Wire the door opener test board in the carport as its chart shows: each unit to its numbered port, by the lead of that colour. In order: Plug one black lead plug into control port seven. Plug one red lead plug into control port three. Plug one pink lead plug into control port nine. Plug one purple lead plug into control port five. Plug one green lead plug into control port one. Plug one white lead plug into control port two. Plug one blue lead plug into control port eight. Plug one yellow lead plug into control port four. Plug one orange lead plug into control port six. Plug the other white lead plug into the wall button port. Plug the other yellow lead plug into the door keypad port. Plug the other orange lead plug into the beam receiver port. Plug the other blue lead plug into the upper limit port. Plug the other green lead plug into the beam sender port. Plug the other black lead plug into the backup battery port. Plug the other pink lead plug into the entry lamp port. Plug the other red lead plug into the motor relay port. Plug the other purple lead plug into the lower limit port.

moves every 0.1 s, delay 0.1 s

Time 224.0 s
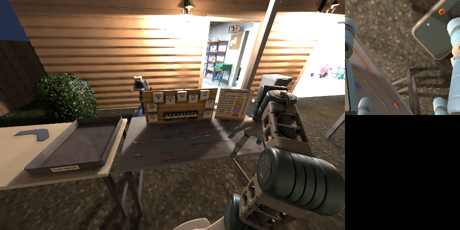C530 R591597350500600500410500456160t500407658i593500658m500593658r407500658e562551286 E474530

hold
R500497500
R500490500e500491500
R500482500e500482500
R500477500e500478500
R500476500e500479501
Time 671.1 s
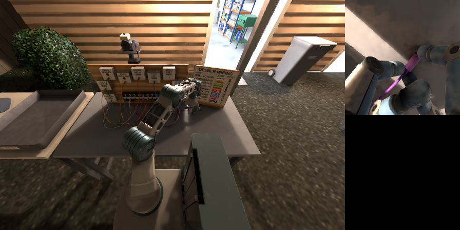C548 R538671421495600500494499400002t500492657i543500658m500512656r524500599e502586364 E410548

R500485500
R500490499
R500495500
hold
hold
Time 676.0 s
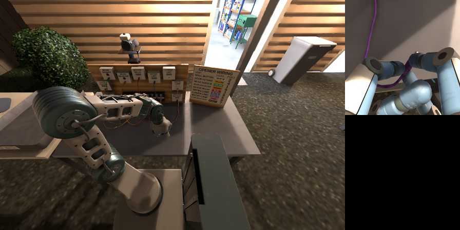C548 R488649352513598512568500427002t500492657i526500658m500512656r524500599e442545300 E410548

R461486501504486496500
R471479508506485496500
R484472515507484496500
R498469521507486496500
R508469524508489496500
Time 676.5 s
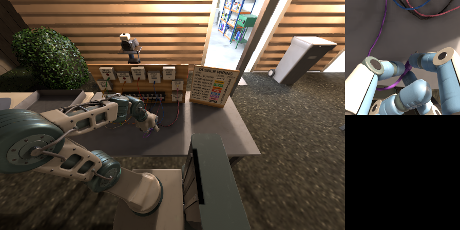C548 R473637356516595527586500449002t500492657i526500658m500512656r524500599e431545282 E410548

R513468526508490496500
R514468525508489496500
R513469525508489497500
R513469526509490498500
R513471527508491498500
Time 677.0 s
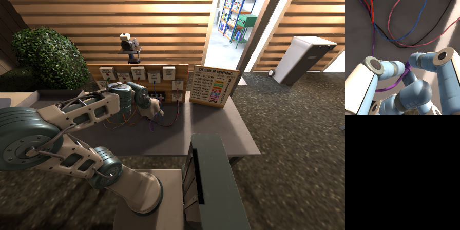C548 R479620370516589544594500467002t500492657i526500658m500512656r524500599e430546283 E410548

R513473529507491498500
R512475533506492499500
R511478535505493499500
R511479536505494499500
R510479536505494500500
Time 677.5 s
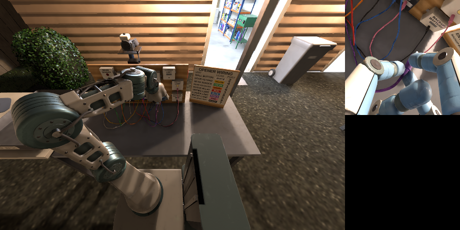C548 R486606388511583555598499481002t500492657i526500658m500512656r524500599e436545294 E410548

R510479536505494500500
R511480536505494500500
R511480535505494500500
R511481535505494500500
R509487535504494500500
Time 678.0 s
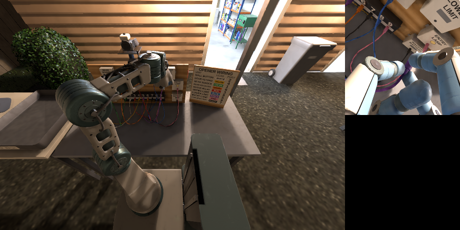C548 R491594407505578562600500492002t500492657i526500658m500512656r524500599e448546308 E410548

R507495534504495500500
R505505530503497500500
R503512524502498500500
R501516520
R500518517
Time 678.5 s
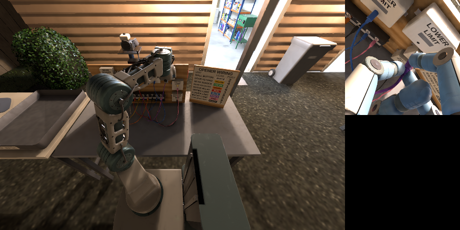C548 R494596424500576565600500499002t500492657i526500658m500512656r524500599e458548321 E410548

R499516513
R500512510
R500506505
hold
hold
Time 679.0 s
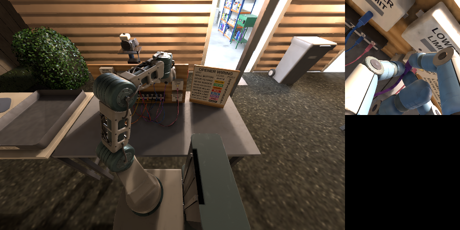C548 R494602429500576565600500499002t500492657i526500658m500512656r524500599e460550325 E410548

hold
hold
R502502503502500500500
R504505506504499500500e502505501
R504507508504499500500
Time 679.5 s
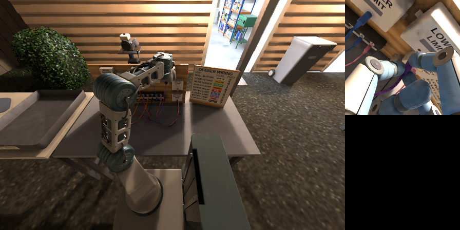C548 R495602430500574567600500499002t500492657i526500658m500512656r524500599e460550325 E410548

R503506508503499500500
R504506506
R504506504501500500500
R503505503
R502504503
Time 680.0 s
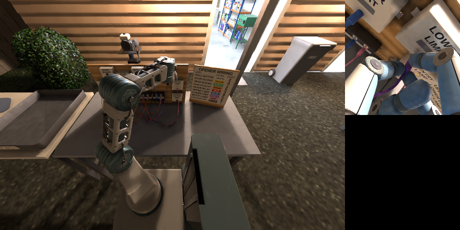C548 R497606434500572570600500500002t500492657i526500658m500512656r524500599e462552327 E410548

R501503503
R500502504
R499501504i500500499
R499500505
Ri500500499
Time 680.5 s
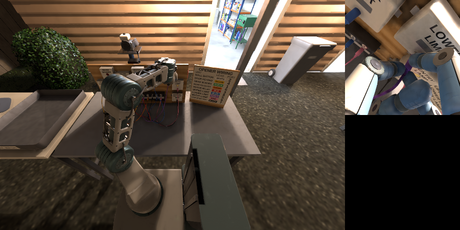C548 R497607435500572570600500500001t500492656i526500657m500512656r524500599e463553329 E410548

Ri500500499
hold
Ri500500501
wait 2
R499499504
R499499505
R499500506
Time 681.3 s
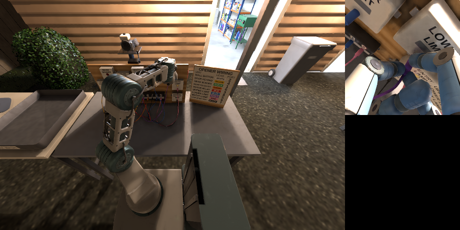C548 R497606436500572570600500500001t500492656i526500658m500512656r524500599e463553329 E410548

R499500507500501500500
R499499508
R499499508
R499500508
R499500509
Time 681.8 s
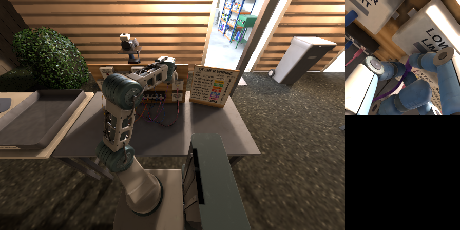C548 R497606437500572569600500499001t500493656i526500658m500513657r524500599e463553331 E410548

R499500510
Ri500500499
hold
hold
hold
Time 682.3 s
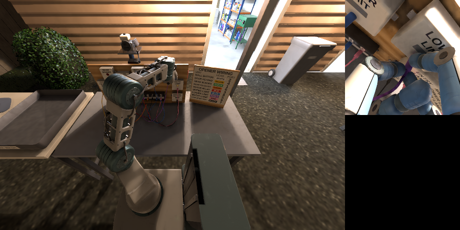C548 R497606437500572569600500499001t500493656i527500657m500513656r524500599e464554331 E410548

R500499504i500500501
R500499502
R500500501
R500500499
hold
hold
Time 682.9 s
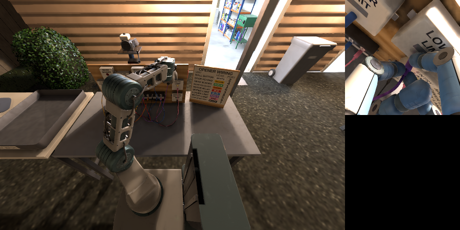C548 R497606437500572570600500499001t500493656i527500658m500513657r524500599e463553330 E410548

Rt500490501i499500499m500506500
Rt500491499i498500499
Rt500491499m500506500
Rt500490501i499500500m500505500
Rt500494502i501500500m500502500
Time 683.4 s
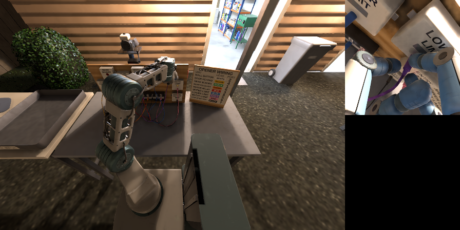C548 R497606437500572570600500499017t500483655i526500657m500519656r524500599e463553330 E410548

Rt500497502i501500500
Rt500501501m500499500
hold
Rm500500501
R499500500t500501500
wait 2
R500495495
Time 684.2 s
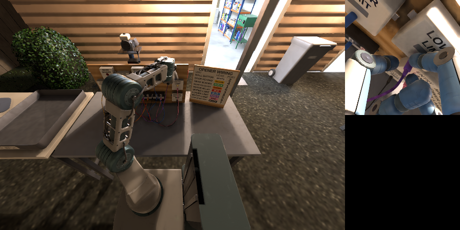C548 R497606437500572570600500499022t500479658i527500657m500520657r524500599e463553330 E410548

R500489489
R498481479
R494476470
R483480460
R472487453
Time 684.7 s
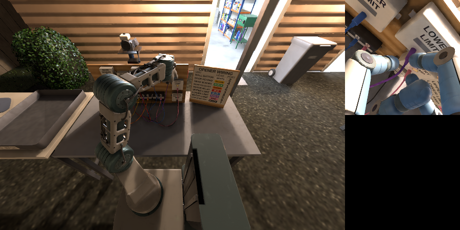C548 R496599428501572570600500499021t500480658i527500657m500520657r524500599e459550322 E410548

R464493452
R462498453
R462501453
R461501454499500500500
R461500457
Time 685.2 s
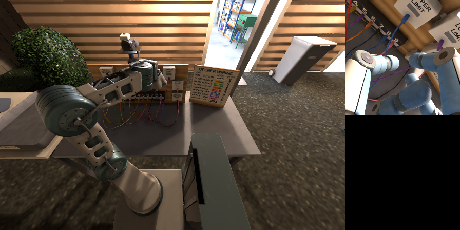C548 R478596403501571570600500499021t500480658i527500657m500520657r524500599e440545298 E410548

R462500461
R463501468e480502458
R464501476
R466501482
R467500488
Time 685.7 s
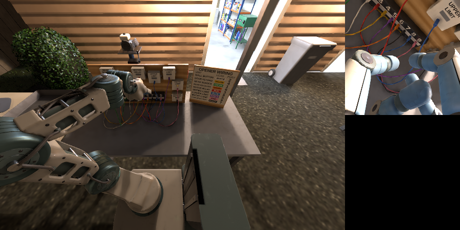C548 R457596384500571570600500499021t500480658i527500657m500520657r524500599e427546275 E410548

R469500491
R471500492
R472500494
R471500495500499500500
R471500495
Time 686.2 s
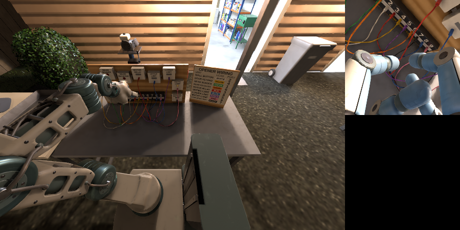C548 R441596379500572570600500499021t500480658i527500657m500520657r524500599e428547263 E410548

R472500494
R472500494
R471500494
R471500495
R472500495501500499500
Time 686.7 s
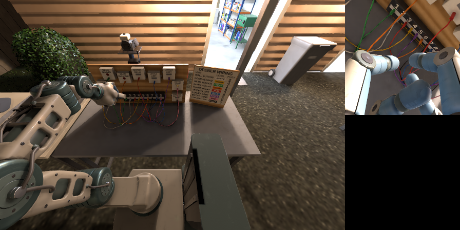C548 R425596376500572570600501500021t500480658i527500657m500520657r524500599e434547259 E410548

R472501494
R471500494
R472500495
R472501495
R472501494
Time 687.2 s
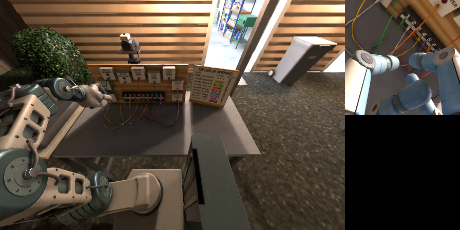C548 R410596373500571570600500500021t500480658i527500657m500520657r524500599e436545261 E410548

R471500494
R472500495
R472500495
R472500494
R471500494
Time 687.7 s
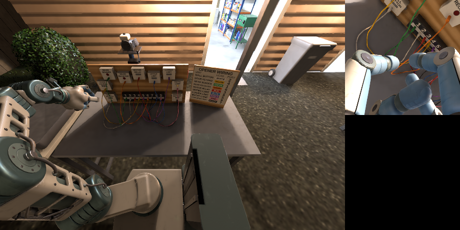C548 R394596370500571570600500500021t500480658i527500657m500520657r524500599e432545265 E410548

R471500495
R473501495
R478501495
R484500496
R491500499
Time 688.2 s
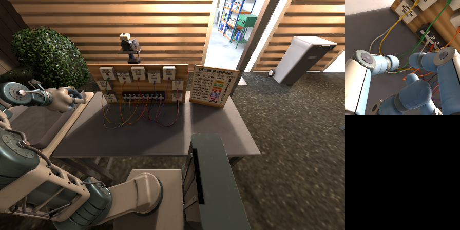C548 R380596367500571570600500500021t500480658i527500657m500520657r524500599e424546270 E410548

R497500500
hold
hold
Rt500488500i507500500m500514500r463500551
Rt500479500i519500500m500524500r433500558
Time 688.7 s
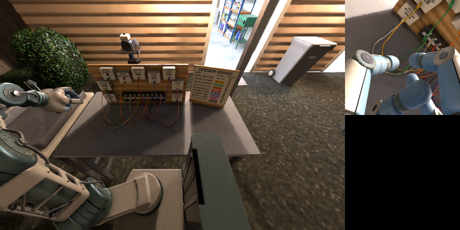C548 R378596366500571570600500500022t500479658i527500657m500520657r523500601e423546270 E410548

Rt500466499i528500500m500531500r427500546
Rt500462500i534500500m500535500r435500518
Rt500464500i534500500m500534500r457500505
Rt500463499i540500499m500542499r453500500
Rt500476499i529500499r467500499
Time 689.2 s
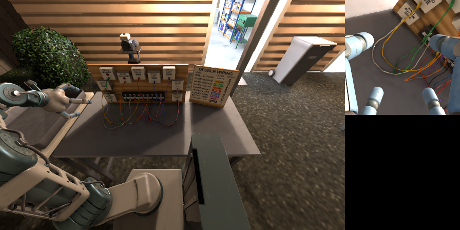C548 R378596366500571570600500500122t500427658i569500658m500568659r435500659e423546270 E410548

Ri517500499m500518499
Rt500496500i506500499m500507499
Ri502500500m500502500
Rr499500500
hold
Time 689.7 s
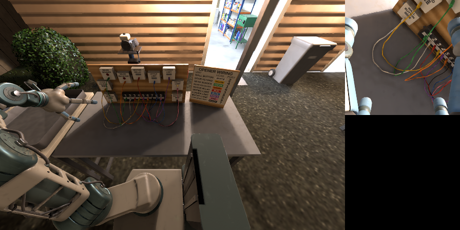C548 R378596366500571570600500500160t500407658i593500657m500594658r407500657e423546270 E410548

hold
hold
hold
hold
hold
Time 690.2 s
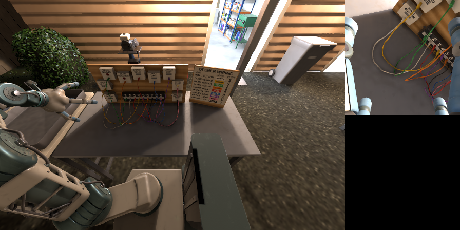C548 R378596366500571570600500500160t500407658i594500657m500594658r406500657e423546270 E410548

done
